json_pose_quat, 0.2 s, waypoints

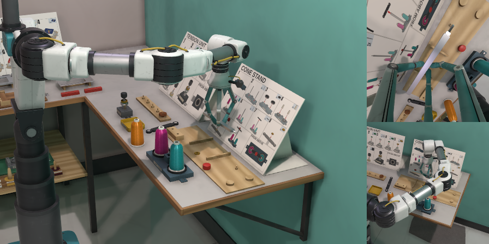R 666 -161 123, 1 0 -100, -100 -5 -1, 14, tips 0 -18 199, 9 8 198, -9 8 197. Base. Camera -213 -1968 1037, 34 84 -41, 93 -38 0
{"arm": {"position": [0.666, -0.161, 0.123], "rotation": [0.003, -0.726, 0.688, -0.001], "gripper": 0.014, "thumb": [0.000, -0.018, 0.199], "index": [0.009, 0.008, 0.198], "middle": [-0.009, 0.008, 0.197]}, "base": [0.000, 0.000, 0.000]}

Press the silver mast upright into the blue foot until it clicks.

{"arm": {"position": [0.665, -0.160, 0.150], "rotation": [0.004, -0.726, 0.688, -0.002], "gripper": 0.000, "thumb": [0.000, -0.011, 0.197], "index": [0.005, 0.003, 0.196], "middle": [-0.006, 0.004, 0.196]}}
